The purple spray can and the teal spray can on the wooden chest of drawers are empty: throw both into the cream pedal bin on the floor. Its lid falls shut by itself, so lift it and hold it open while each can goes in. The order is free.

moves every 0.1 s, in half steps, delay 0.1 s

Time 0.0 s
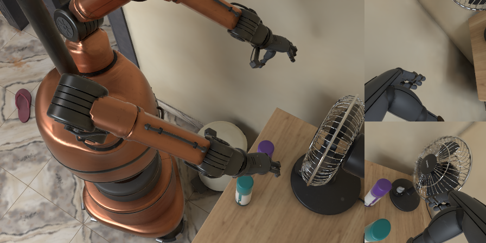C563 R518766347499600500598501521080t513490603i518589604m503590605r489590602e429681353 L542780440500600500402500479080t513510603i518411604m503411605r489410602e450698450

hold
Lt506497501i500497499m500499500
Lt531478501i501492497m500492499r500497499
Lt549452489i503479488m500481496r499489496
Lt544430472i504473481m500470487r497477487
Lt512423460i504476481m500470483r496474483
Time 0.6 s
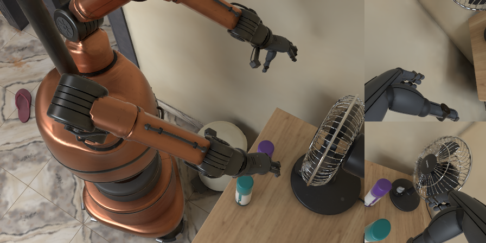C563 R518766347499600500598501521080t513490603i518589604m503590605r489590602e429681353 L542780440500600500402500479072t551483602i519399598m503398604r489403600e450698450

Lt491444467i502485486m500483489
Lt483468480i501497497m500492493r498492493
Lt489489494i501500500r499497497
Lt493500504i501508508m500523514r500509507
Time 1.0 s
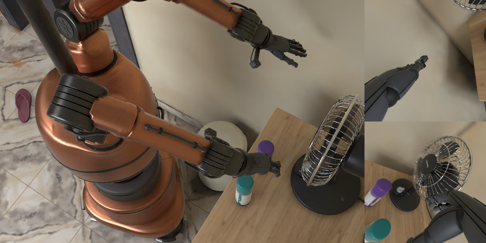C563 R518766347499600500598501521080t513490603i518589604m503590605r489590602e429681353 L542780440500600500402500479026t553416564i522381583m503375589r485381585e450698450

Lt491509512i502516513m501570511r503549517
Lt485515514i501522516m501590478r506583495
Lt481517513i502516510m501568454r506576461
Lt484512507i501510505r504542449
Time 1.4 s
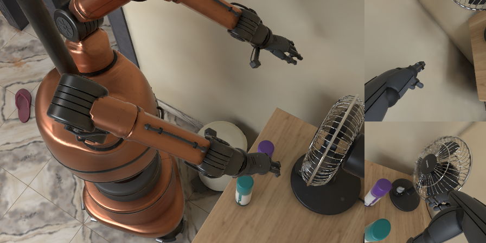C563 R518766347499600500598501521080t513490603i518589604m503590605r489590602e429681353 L542780440500600500402500479000t540425576i524398598m504455590r489445596e450698450

Lt491506502i500507503
Lt496502499
Rt500501500i500499500m500499500r500499500 Lt500501500m500500495r500500496
R499502499501502499500t500504501i500498501r500495500 L496504501499498499500t500501500
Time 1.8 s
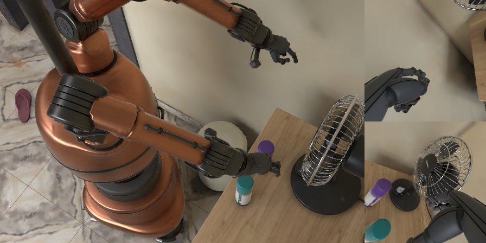C563 R518766347499600500598501521080t513490603i518589604m503590605r489590602e429681353 L542780440500600500402500479000t528433580i524407602m504467558r492468551e450698450

R494504497504506499500t500515503i500492502m500495500 L493512504497494500500t500501500
R491510494511510497500t500508502i500495501m500498500 L483524509492488500500
R486518492520514494500t500516502i500490502m500496500 L475538514487480499500
R483524489524520493500t500495499i500502499 L469548517484474499500
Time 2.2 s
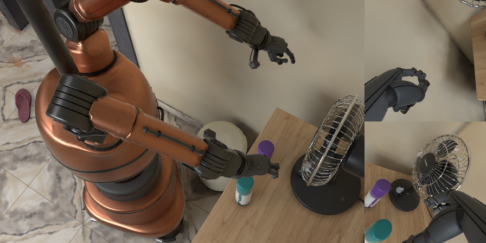C563 R517768347501600506599498515072t513500606i518582606m503586605r490585602e429681352 L539784441501600495404499472000t527434579i524408602m504467554r492468549e449698447

R480526486525524491500 L463556520483470500500
R479528487525524491500i500505499 L462560521482470499500
R479530487525524491500 L462562521482468499500
R482530487527526490500 L462562521482468499500
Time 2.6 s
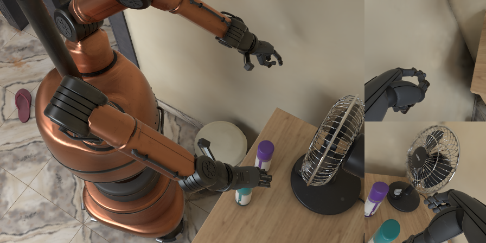C563 R513773345509597521600491500076t512496605i518584605m503584605r490585602e429682351 L533795444503599484411496455000t527434579i524408602m504467554r492468549e449699443

R482528487528526491500 L462560521482470499500
R479528487528524491500 L462562521482470499500
R479528487527524490500 L461562520482468499500
R480530486525526491500 L459562521482468499500
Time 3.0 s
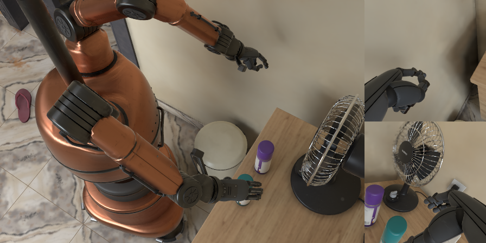C563 R509779343521590538597487479077t512495605i518585605m503584605r489585602e431683348 L525808448510595472424489436000t527434579i524408602m504467554r492468549e451704438

R480530489525524491500 L461560520482470499500
R480530489527524490500 L461562520482470499500
R480530489528524491500 L461562520482470499500
R477530489528526491500 L459562521482468499500
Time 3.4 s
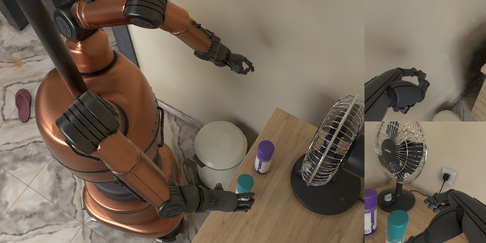C563 R505785340535579550590486458077t512495605i518585605m503584605r489585602e434687344 L516821452519591462440480422000t527434579i524408602m504467554r492468549e455710436

R479530490527526490500 L461562520482468499500
R479530490525524491500 L461562520482468499500e531542514
R479532490527524493500 L461562520480470497500e533544518
R479530490525524491500 L461562520480470497500e534546525
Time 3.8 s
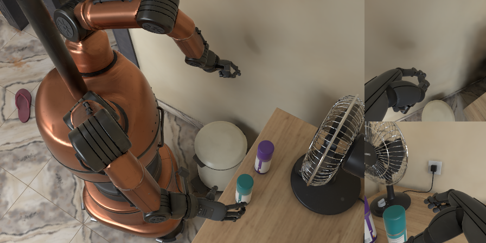C563 R501792338550566556579491440077t512495605i518585605m503584605r489585602e439693337 L508835457530585456460469414000t527434579i524408602m504467554r492468549e461718438

R482526490523522491500 L461560520482468499500e533548532
R486520494518516493500 L459560519480468500500e531550537
R490514499513510496500 L459562519480470500500
R496508499507506499500 L461562520482470499500
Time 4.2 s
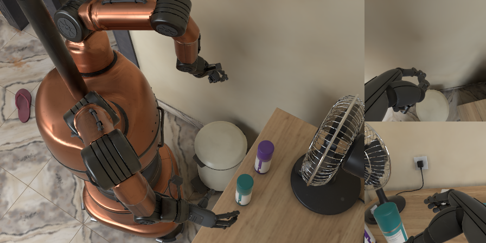C563 R497797336564552557568498426077t512495605i518585605m503584605r489585602e444702330 L499850461543576452483455413000t527434579i524408602m504467554r492468549e470732447

L462562519482470499500
L462560519480470497500
R499498501 L459562519480468497500e519568552
L460562517482468499500e513568549
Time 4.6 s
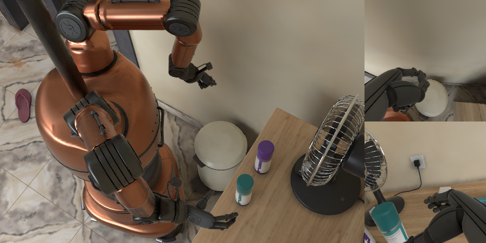C563 R497798336565550557566500425077t512495605i518585605m503584605r489585602e444702329 L491863465556569453502442418000t527434579i524408602m504467554r492468549e476746458

L460562517482470499500e510568552
L460560517482470499500e503570557
L460562517482470499500e497572557
L460562517482468499500e492570559
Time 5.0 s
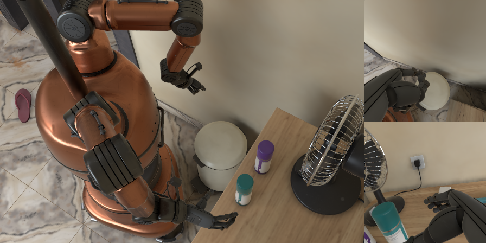C563 R497798336565550557566500425077t512495605i518585605m503584605r489585602e444702330 L484875469565563457517433428000t527434579i524408602m504467554r492468549e477758467

R500500500501500499500 L460560517480468497500e485572561
L463558517482472499500e481568557
L466554514483474500500e478562551
L475540511487480499500e480546537
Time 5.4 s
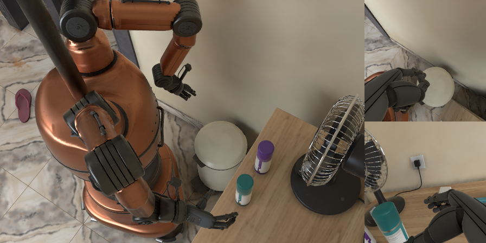C563 R497798336565550558566500425077t512495605i518585605m503584605r489585602e444702329 L476888473575556465531423444000t527434579i524408602m504467554r492468549e473773480

L480526509492486500500e486530523
L490514504494492500500
L496506501
hold
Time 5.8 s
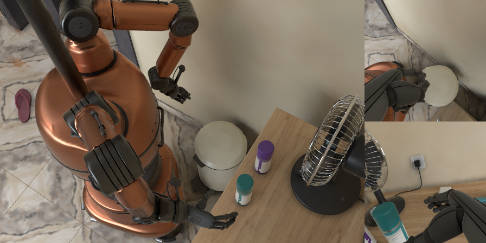C563 R497798336565550558566500425077t512495605i518585605m503584605r489585602e444702329 L472895475579553470537419454000t527434579i524408602m504467554r492468549e470781486

hold
Ri500499500m500499500r500499500
R506504506t500503500r500496500
R516512515t500509502i500495501m500497500
R527524530t500503500i500499500m500499500
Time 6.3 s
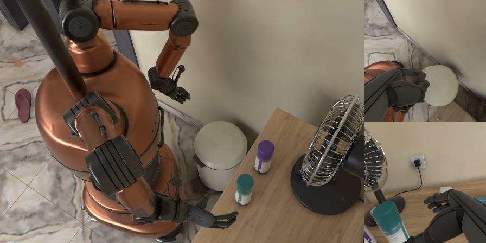C563 R498799337565550558566500425075t513496605i518584605m503584605r490583602e444703329 L472895475579553470537419454000t527434579i524408602m504467554r492468549e470781486

R537534539t500508501i500495501m500497500r500496500
R541532541t500499499i500497499m500495500r500495500e538536496
R541528541t500500499r500495500e537532500
R537520537t500499499i500498499m500495500e534524505
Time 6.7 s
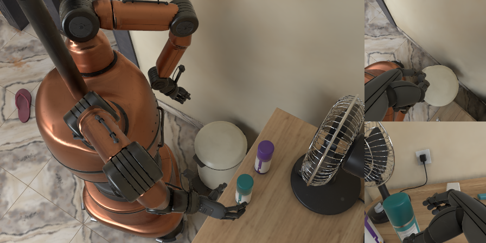C563 R507806346565550558566500425065t513501605i518578605m503578605r490577602e454711328 L472895475579553470537419454000t527434579i524408602m504467554r492468549e470781486

R533512530t500502499i500497500m500496500r500498500e528516508
R524506521t500501500i500499500m500499500e518510507
R514504514t500507500i500494500m500498500
R506502506t500501500i500499500m500499500
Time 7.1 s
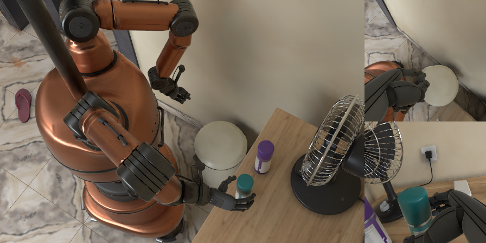C563 R512808351565550558566500425061t513502605i518576605m503576605r490575602e458713329 L472895475579553470537419454000t527434579i524408602m504467554r492468549e470781486

Rt500508500i500496500m500497500
Rt500499500i500501500m500499500
Rt500505500i500494500m500494500r500494500
Rt500511500i500488500m500488500r500488500
Rt500511500i500488500m500488500r500488500
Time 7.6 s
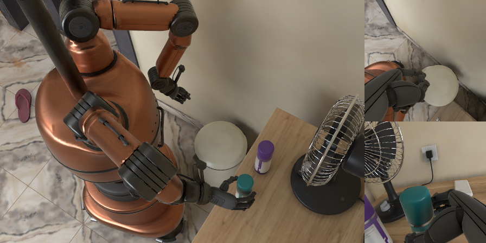C563 R513808351565550558566500425051t513508605i518571605m504572605r490572602e459714330 L472895475579553470537419454000t527434579i524408602m504467554r492468549e470781486

Rt500501500i500499500m500499500r500494500
Rt500508499i500499500m500500499r500499500
Rt501517497i500495499m500499499r500499500
R499498501t501521496i500491499m500496499
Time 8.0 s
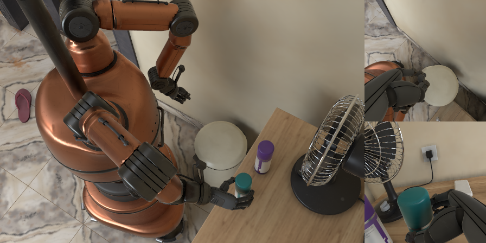C563 R513808351565550558566500425044t513511605i518567606m503568605r489566602e459714330 L472895475579553470537419454000t527434579i524408602m504467554r492468549e470781486

R499492501t501518497m500495499r500497499
R499484501500498500500t500520496i500487498m500491498
R493478504500494500500
R484474507500488500500
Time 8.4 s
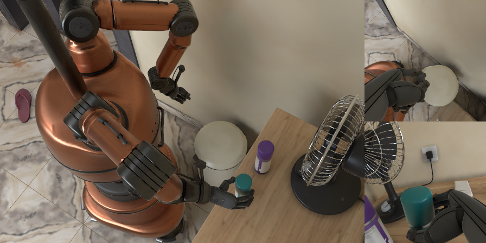C563 R513807351565550558567500426041t513513604i518566605m503568605r489566602e458712330 L472895475579553470537419454000t527434579i524408602m504467554r492468549e470781486

R475476511500480500500i499488498
R469482514500472500500
R463488520500468500500
R461494523500466500500
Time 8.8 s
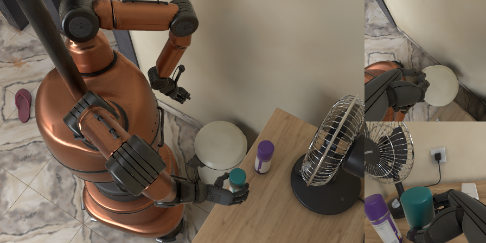C563 R507802355554550568579500438041t513513605i518565605m503567605r489566602e452706330 L472895475579553470537419454000t527434579i524408602m504467554r492468549e470781486

R459504533500466500500
R462514544500468500500
R465526558500470500500
R468536569500472500500
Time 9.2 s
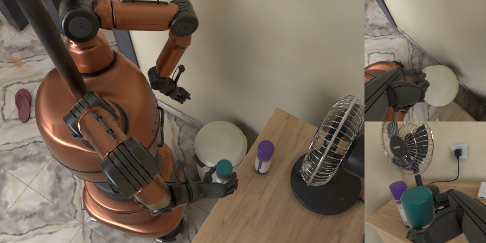C563 R498804363536550579591500459041t513513605i518565605m503567605r489566602e453709329 L472895475579553470537419454000t527434579i524408602m504467554r492468549e470781486

R468544578500472500500
R468544581500472500500e538556490
R467546582500474500500
R467546579500474500500
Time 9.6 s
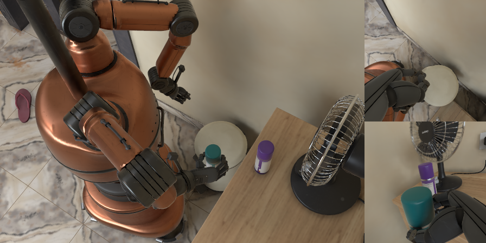C563 R491812378521550584597500476041t513513605i518565605m503567605r489566602e459718327 L472895475579553470537419454000t527434579i524408602m504467554r492468549e470781486

R469542574500476500500
R475536565499478501500
R482526547499484501500t499520496m501492499r501497500
R486516528500492500500
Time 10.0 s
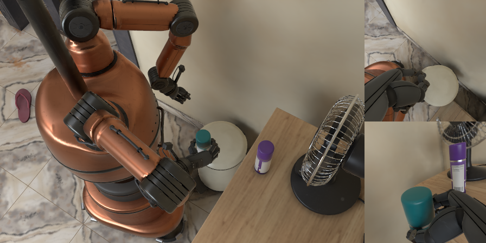C563 R484821395505550587600500494041t513513605i518565605m503567605r489566602e468731328 L472895475579553470537419454000t527434579i524408602m504467554r492468549e470781486

R493506513500496500500
hold
hold
hold
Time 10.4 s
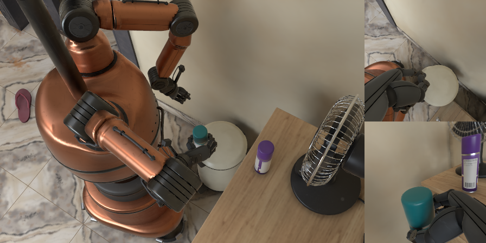C563 R482823399501550587600500499041t512513605i518565605m504567605r490566602e471734329 L472895475579553470537419454000t527434579i524408602m504467554r492468549e470781486

R500504500 L500504500
R500512500e496514496 L500512500e501512499
R499520499e496522496 L499520501e501522499
R499528499e499530499 L497528500e501530499
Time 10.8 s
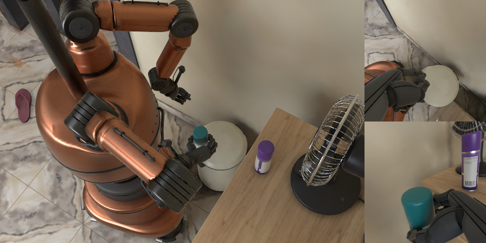C563 R482826398501550587600500498041t512513605i518565605m504567605r490566602e470737329 L472898475579553470537419454000t527434579i524408602m504467554r492468549e470784486

R499536501e500538500 L500536500e500536500
R499544501e501546499 L500544500e499544501
R500548500e503548500 L500548500e497548500
R500546500e503548500 L500548500e497546500
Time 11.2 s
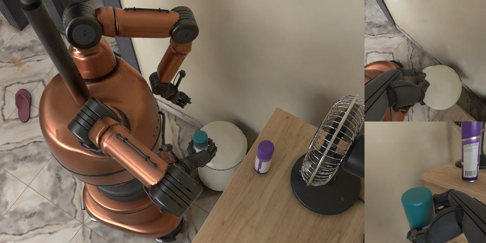C563 R482836398501550587600500499041t512513605i518565605m504567605r490566602e471747329 L472907475579553470537419454000t527434579i524408602m504467554r492468549e470793486

R500542500e500542500 L499542499e499542501
R500538500e500538500 L500538500e500538500
R500536500e500536500 L500536500e501538499
R500538500e500538500 L500538500e500538500
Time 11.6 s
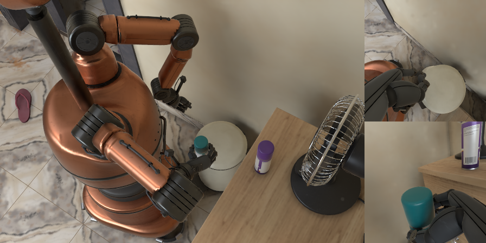C563 R482845399501550587600500499041t512513605i518565605m504567605r490566602e471756329 L472916475579553470537419454000t527434579i524408602m504467554r492468549e470802486

R500536500e500538500 L500538500e500538500
R500536500e500538500 L500538500e500538500
R500536500e500536500 L500536500e500536500
R499538499e500538500 L500536500e500538500
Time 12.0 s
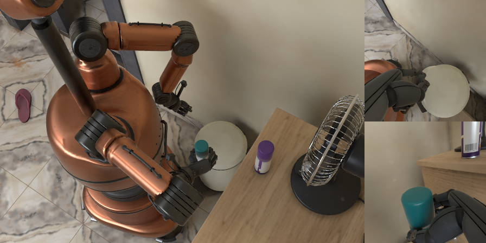C563 R483852399501550587600500498041t512513605i518565605m504567605r490566602e471762329 L472924475579553470537419454000t527434579i524408602m504467554r492468549e470808486

R499536499e500538500 L499536501e500538500
R500532500e499534501 L499534501e501534501
R499536501e500538500 L500536500e500538500
R499540501e500540500 L500538500e500540500
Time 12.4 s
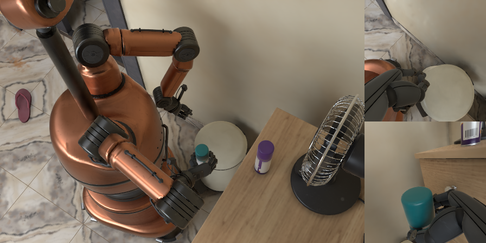C563 R482860398501550587600500498041t512513605i518565605m504567605r490566602e471770329 L472932475579553470537419454000t527434579i524408602m504467554r492468549e470816486

R500540500e500542500 L500540500e500542500
R500538500e500540500 L500540500e500540500
R500536500e500536500 L500538500e500538500
R500536500e500538500 L500538500e500538500
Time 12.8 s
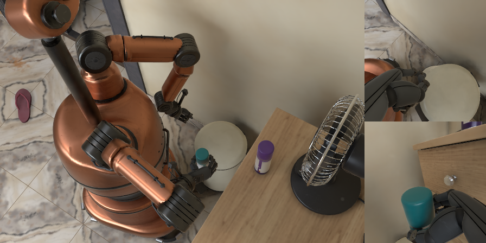C563 R482869399501550587600500498041t512513605i518565605m504567605r490566602e471779329 L472940475579553470537419454000t527434579i524408602m504467554r492468549e470825486

R500536500e500538500 L500536500e500538500
R500534500e500534500 L500532500e503534500
R500536500e500536500 L500536500e501536499
R499536499e500538500 L500538500e500538500
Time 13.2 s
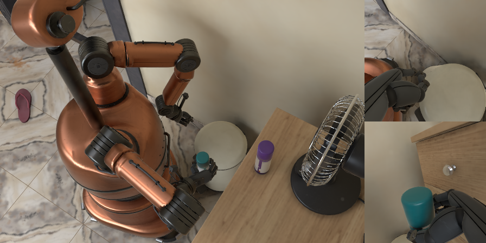C563 R482877399501550587600500499041t512513605i518565605m504567605r490566602e471787329 L472948475579553470537419454000t527434579i524408602m504467554r492468549e470833486

R499536499e500538500 L500536500e500538500
R500538500e500538500 L500536500e500538500
R500538500e500538500 L499538501e500538500
R500536500e500536500 L500536500e500538500
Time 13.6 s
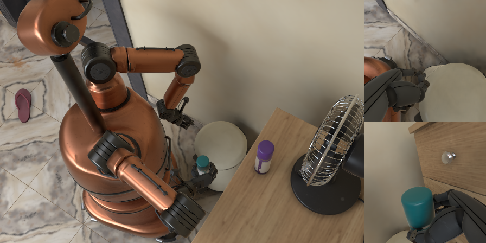C563 R482885398501550587600500499041t512513604i518565605m504567605r490566602e471795329 L472957475579553470537419454000t527434579i524408602m504467554r492468549e470841486

R500530500e499532501 L499532499e503534500
R500522500e496522501 L500522500e504524501
R499512501 L500514500e503514500
R499504501 Le501506499
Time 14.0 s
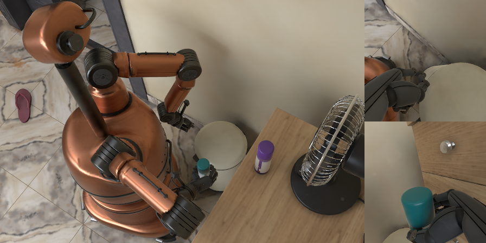C563 R483891398501550587600500498041t512513605i518565605m504567605r490566602e471802329 L472963475579553470537419454000t527434579i524408602m504467554r492468549e470848486

hold
hold
L500502500
L499512501500502497500
L497526500499504496500
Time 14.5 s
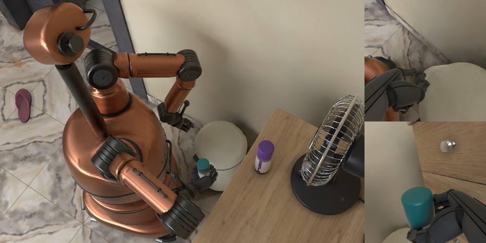C563 R482891399501550587600500499041t512513605i518565605m504567605r490566602e470802329 L472963475579553470537419454000t527434579i524408602m504467554r492468549e470849485

L497546500497508494500
L499558501496508493500
Rt501520496 L501554499496508493500
L507542496497506494500e479540496
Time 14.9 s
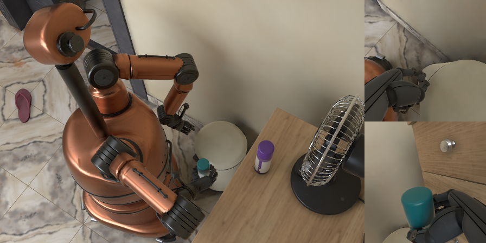C563 R482892399501550587600500499041t512513605i518565605m504567605r490566602e470802329 L472972475580549466531417454000t527434579i524408602m504467554r492468549e466858487

L516524493499504496500e490520487
L518508490
R499504504497498500500 L516496490
R499508513493494499500 L510490493
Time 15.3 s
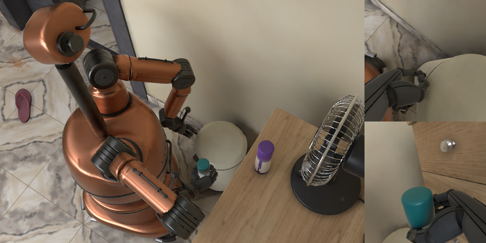C563 R482892399501550587600500499041t513513605i518565605m504567605r490566602e471803329 L474978473580546462527415454000t527434579i524408602m504467554r492468549e463864486

R496512524486488500500 L506484497500500497500
R495518534479484499500 L503480497500502494500
R496524544475482497500 L501472499500502492500
R496526547473480499500 L503462500499502490500
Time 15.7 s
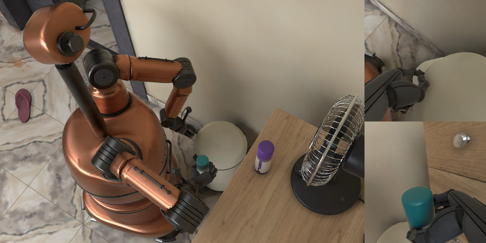C563 R482895403495558581600500507041t513513605i518565605m504567605r490566602e475802334 L476975472581545462526415454000t527434579i524405601m504467554r492468549e464861486

R495528548472478500500 L503454503499502487500
R493528550470478499500e544488586 L506448506498502484500i501505502e510478510
R495530551472478497500e547488611 L510444507498504482500i501506502e510476510
R496534552473478499500e545492628 L517438511498504479500i501507503e510472516
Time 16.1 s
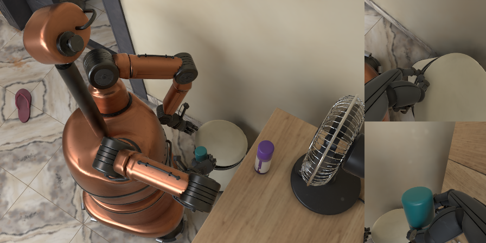C563 R480902413484574565597502522041t513513605i518565605m504567605r490566602e484801349 L476966473584538461518413455000t527434579i523403600m504467554r492468549e466857488

R500544557477478497500e538506636 L523434517498504476500e506470520
R505554561484478496500e529524638 L524436521497506475500i502508503e504472521
R510564566489480494500e518538641 L528442525498506476500e503474523
R513570569491480494500e505548643 L533446530498504476500e503474523
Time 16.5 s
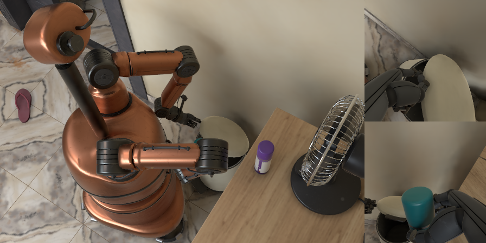C563 R480912425476584549592505538041t513513605i518565605m504567605r490566602e492803377 L480952476587523457502410456000t527434579i524407602m504467554r492468549e468850492

R513574569493478493500e491554643 L533452532497504477500i501505501e499478524
R513572566494478494500e482554617 L531460531497504480500e497482520
R512558554496484496500 L524472524500502486500i501503501
R507540535497490497500 L516482515501502490500i501502500
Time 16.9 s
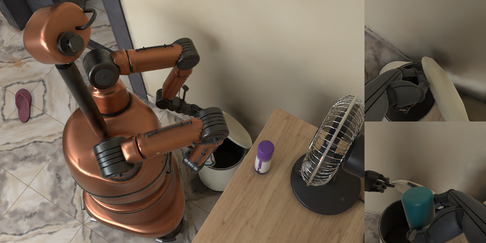C563 R483930441471587539584503554041t513513605i518565605m504567605r490566602e490816409 L488940483589508454486411457000t527434579i524412603m504467554r492468549e468844497

R503520517 Li500501500
R500506506 Li500499500
R499500501499500499500 L500500500i500497499
R500498500 Li500498499
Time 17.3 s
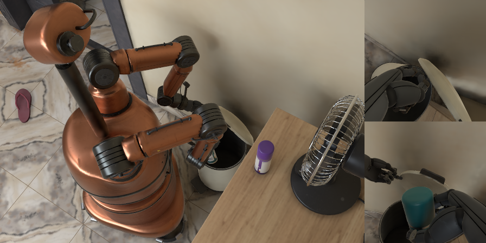C563 R484934444471588538583503556041t513513605i518565605m504567605r490566602e490819411 L489938484589505454483411457000t527434579i524412603m504467554r492468549e468844498

Li500497499
Li500497499
hold
R501506507501498499500
R503522520500494497500
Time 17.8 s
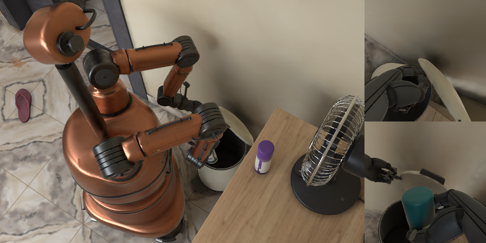C563 R484934444472588537583503556041t513513605i518565605m504567605r490566602e490819411 L489939484589505454483411457000t527434579i524408602m504467554r492468549e468844498

R506540531499490499500
R509556540500490497500
R512564540501490496500
R510564535503492497500
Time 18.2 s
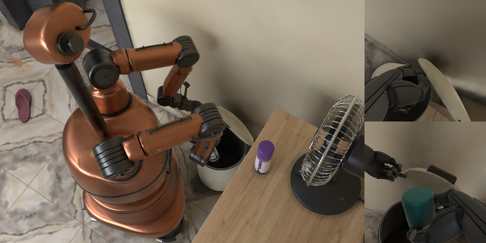C563 R485944452471589536578501562041t513513605i518565605m504567605r490566602e487830416 L489939484589505454483411457000t527434579i524408602m504467554r492468549e468844498

R510564532503494497500 L500498500499500499500
R507564532503494497500e484572502 Li500500501
R509564534506492497500
R509562531506492497500 L500500500
